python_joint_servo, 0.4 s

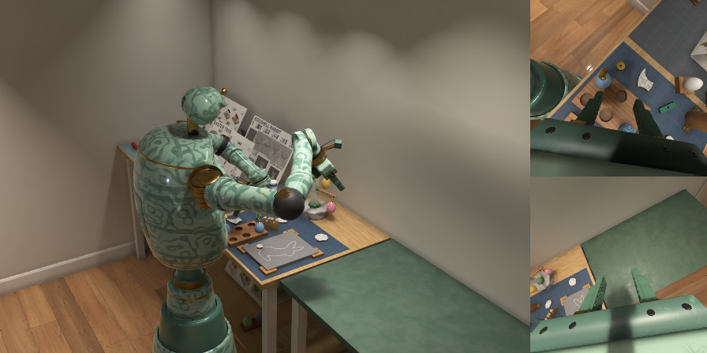R joints 108 59 -79 123 109 -108 98, 486 -254 469, 61 -1 -79, -2 -100 0, 46. L joints 58 46 -87 119 125 -144 86, 274 262 128, -31 41 -86, 74 68 5, 54. Torso joints 403. Base. Camera -286 -1935 1368, 26 86 -43, 96 -29 0
right.servo_j([1.878, 1.032, -1.377, 2.142, 1.900, -1.883, 1.714])
right.gripper.move(0.046)
left.servo_j([1.006, 0.796, -1.516, 2.070, 2.180, -2.506, 1.501])
left.gripper.move(0.054)
torso.move(0.403)
base.move(0.000, 0.000, 0.000)

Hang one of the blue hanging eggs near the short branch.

right.servo_j([1.878, 1.032, -1.377, 2.143, 1.900, -1.883, 1.715])
left.servo_j([1.151, 0.615, -1.820, 2.065, 2.243, -2.457, 1.549])
